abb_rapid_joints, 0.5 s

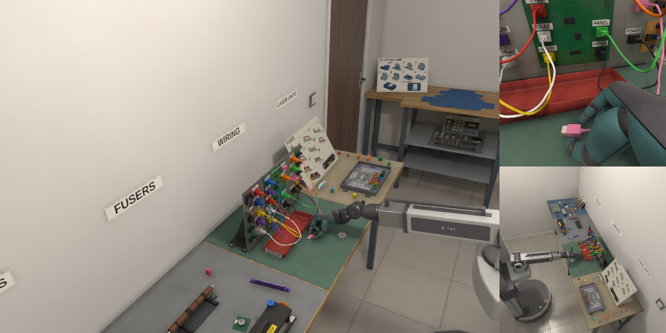R joints 11 80 79 17 -30 32, 765 -65 865, 42 49 -77, 76 -64 0, 12, tips 18 25 122, 16 68 123, 7 36 86, -9 32 78, -18 32 70. Torso joints 601. Base. Camera 460 1287 1964, 35 -81 -47, -93 -37 -6
MoveAbsJ [10.5,80.3,78.7,17.4,-29.6,32.3], vmax, fine, tool0;
g_MoveTo 12.3;
Set_thumb [18.1,24.7,122.0];
Set_index [15.5,68.0,122.6];
Set_middle [6.7,36.0,85.9];
Set_ring [-8.6,31.6,78.1];
Set_little [-17.9,32.1,69.7];
Set_torso [601.5];
Set_base [0.0,0.0,0.0];

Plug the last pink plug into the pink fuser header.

MoveAbsJ [13.0,80.2,95.7,33.1,-35.1,11.1], vmax, fine, tool0;
g_MoveTo 0.0;
Set_thumb [15.7,34.3,119.8];
Set_index [16.5,59.9,121.3];
Set_middle [6.7,33.0,78.0];
Set_ring [-8.5,29.8,71.5];
Set_little [-16.1,31.0,61.7];
